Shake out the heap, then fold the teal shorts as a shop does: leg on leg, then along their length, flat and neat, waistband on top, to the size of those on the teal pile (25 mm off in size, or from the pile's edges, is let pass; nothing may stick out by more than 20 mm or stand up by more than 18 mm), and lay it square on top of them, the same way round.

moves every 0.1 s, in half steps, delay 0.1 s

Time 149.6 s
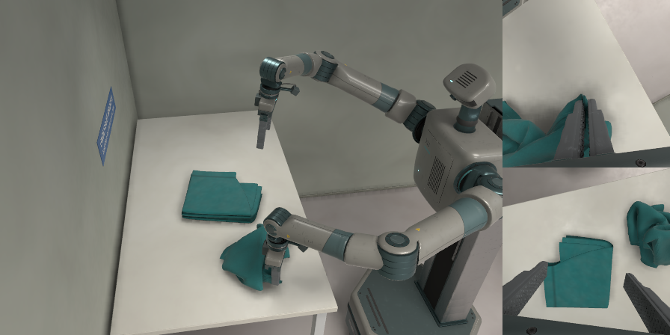C537 R512718582490599502476500403117e570675644 L520792481500600500474500404007e593711438

R524540451497544499494 L497488481500494500500
R523540449497544499500 L497488481500494500500
R521540450497546499495 L499490480500494500500
R523540449496546497500 L499490480500494500500
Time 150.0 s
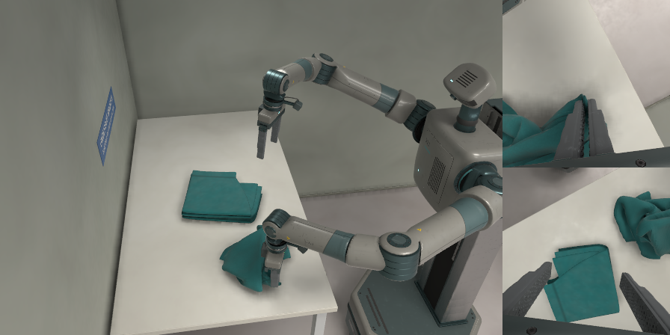C537 R515725574491600503452499412105e569676640 L519790478500600500477500403007e594711438

R523540449496544497494 L498490479500492500500
R523540449496544497500 L498488479
R524540451497544499495 L498488479498494501500
R523540449497544499500 L499488480498494501500
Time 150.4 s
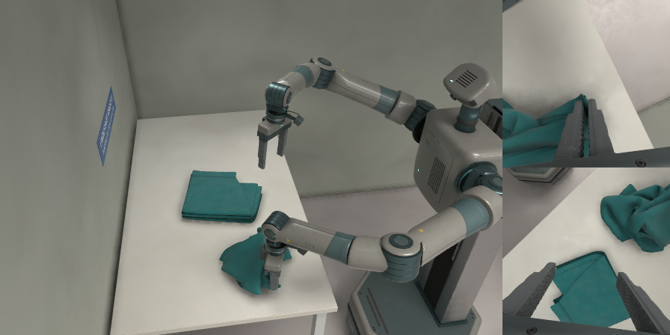C537 R519732565494600503431498428094e567678635 L518789474500600500481500402007e595710437

R521540450497544499494 L499488480500494500500
R521540450497544499500 L497488481500494500500
R521538450497546499495 L497488481500494500500
R523540449497546499500 L497488481500494500500
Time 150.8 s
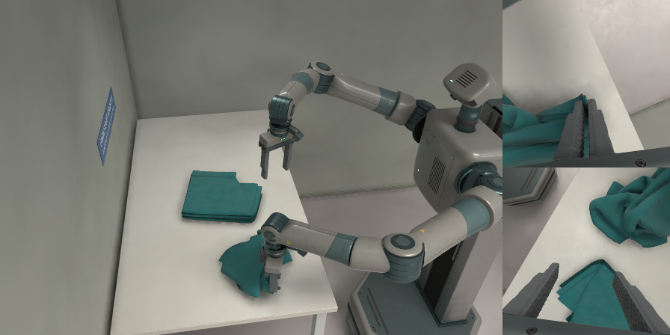C537 R522738557495600504415498447083e565680629 L518787471500600500484500401007e595710436

R524540451496544497494 L497488481500494500500
R524540451495544498500e493512461 L497488481498494501500
R521538450496544500494e494512460 L497488481498494501500
R522538452497544499500 L499488480498492501500
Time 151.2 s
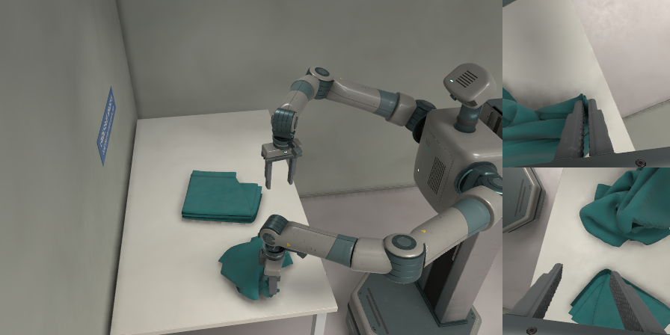C537 R525745548497600503404498471072e564682623 L517786467500600500487500401007e596710435

R523538449497544499495 L499488480
R521540450497544499500 L497488481500494500500
R521540450497546499494 L497488481500494500500
R522540452496546497500 L497488481500494500500
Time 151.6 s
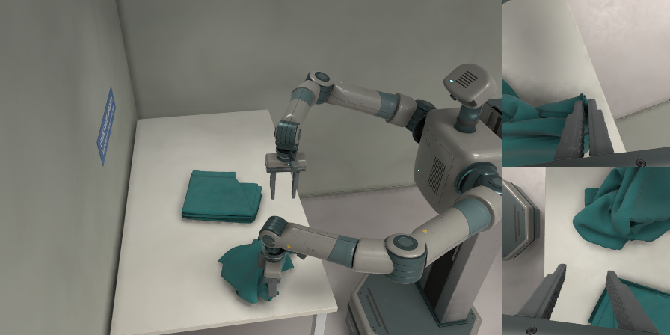C537 R528752540498600503400498496061e563684617 L516784464500600500491500400007e596709435

R523540449495544498495 L497488481500494500500
R523538449496544500500 L499488480500494500500
R522536452497542499500 L500488482500494500500
R516526466497530499500 L501492488
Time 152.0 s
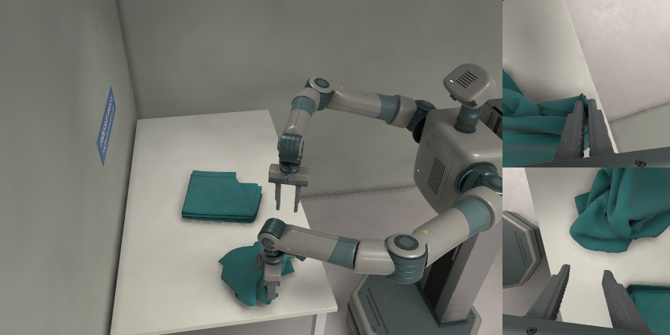C537 R532759531500600501402500522050e563687610 L515783461500600500494500400007e596709434

hold
L502496499498498501500
hold
R502498504
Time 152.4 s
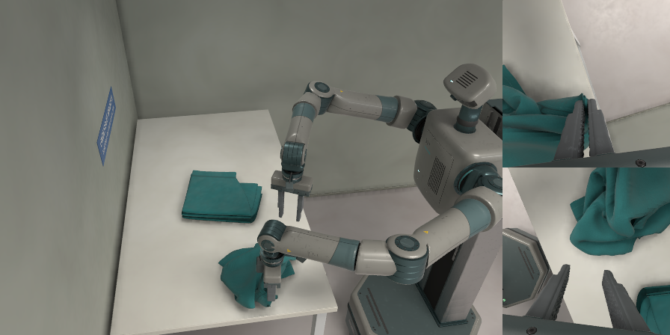C537 R533762527500600500406500534050e563688607 L515782459500600500496500400007e597709434

hold
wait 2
R500498504
hold
hold
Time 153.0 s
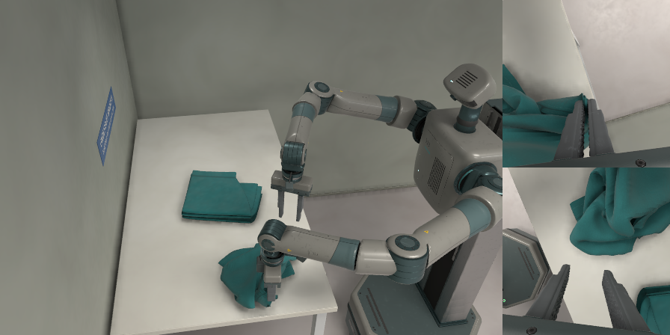C537 R533762527500600500406500534050e563689607 L515782459500600500496500400007e597708434

R502498504
hold
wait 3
R506518474500494500497
R511538444500486500496
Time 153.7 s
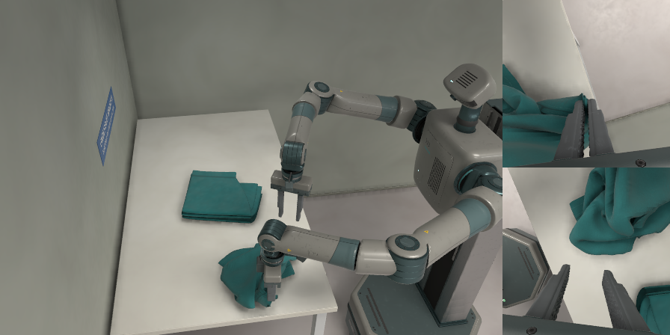C537 R533762527500600500406500534050e563689607 L515782459500600500496500400007e597708434

R514556420500478500500
R515562413500476500500
R516564412500476500500
R516562412499476503496 L502496504
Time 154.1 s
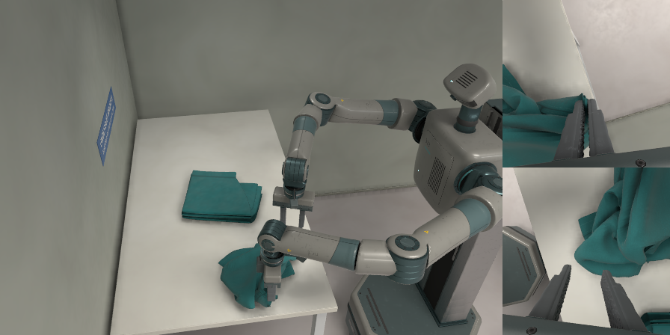C537 R535771514501600500403501523046e563694596 L515782459500600500496500400007e597708434

R515562413499476503500
R514558416498476501500
R511542440
R508522468498490501500
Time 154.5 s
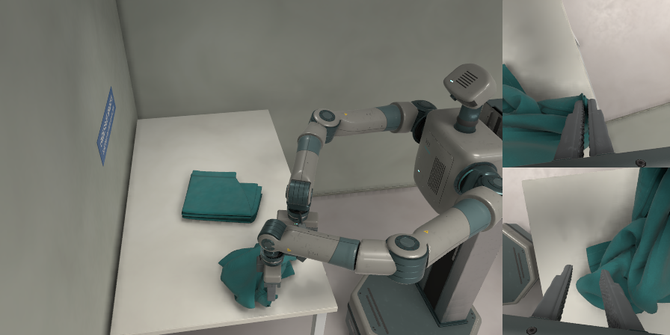C537 R537782500501600501400501510042e566703581 L515782459500600500496500400007e597708434

R504506491
hold
hold
hold
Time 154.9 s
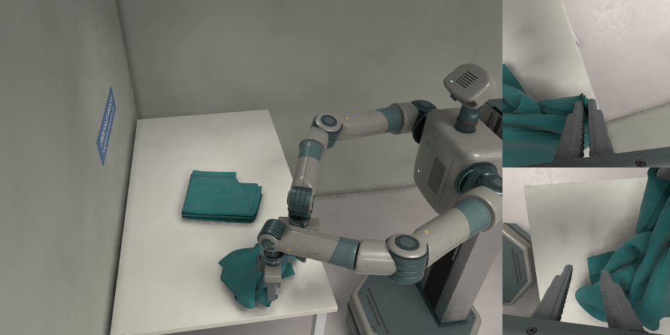C537 R538784497500600500400500507042e567705577 L515782459500600500496500400007e597708434

hold
R503516501500508500500
R503534501500516500503
R504548498500522500500
